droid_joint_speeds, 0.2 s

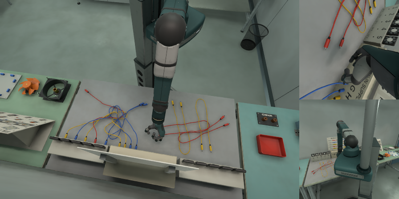R joints 55 62 109 -25 -83, 340 -448 66, -26 -66 -70, 89 12 -44, 14, tips 17 26 107, 17 68 108, 7 43 74. Torso joints 867. Base. Camera 490 -578 943, -33 30 -90, 70 72 -1

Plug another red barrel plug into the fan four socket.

[-0.16, 0.18, 0.28, -0.87, 1.20, 0.85, 0.000, 0.000, 0.000, 0.000, 0.000, 0.000, 0.000, 0.000, 0.000, 0.000, 0.000, 0.000, 0.00]
